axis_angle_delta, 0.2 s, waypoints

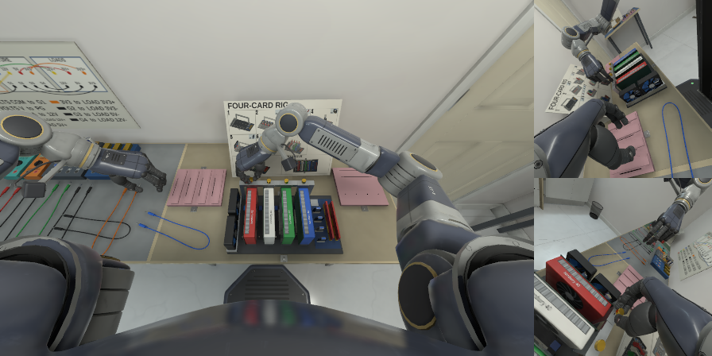R 413 50 159, 0 0 -100, -17 99 0, 5, tips 15 37 124, 24 58 125, 6 57 125, -10 42 56, -22 42 51. L 351 333 208, 0 0 -100, -18 98 0, 39, tips 15 -20 124, 23 -73 125, 7 -74 125, -10 -40 66, -21 -39 59. Base. Head 0 57. Camera 103 1 646, 54 0 -84, 0 -100 0

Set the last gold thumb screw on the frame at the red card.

right position: -0.1 0.0 -0.3; rotation: 0.81 0.56 0.16 0.1; gripper: 0.0; thumb: 0.1 1.1 -0.3; index: -0.1 -0.6 -0.2; middle: 0.0 -0.5 -0.2; ring: 0.0 0.0 0.0; little: 0.0 0.0 0.1
left position: 0.0 0.0 0.0; gripper: 3.9; thumb: 0.0 0.0 0.0; middle: 0.0 0.0 0.0; ring: 0.0 0.0 0.0; little: 0.1 -0.1 0.0
base: 0.0 0.0 0.0
head: -0.1 -0.1
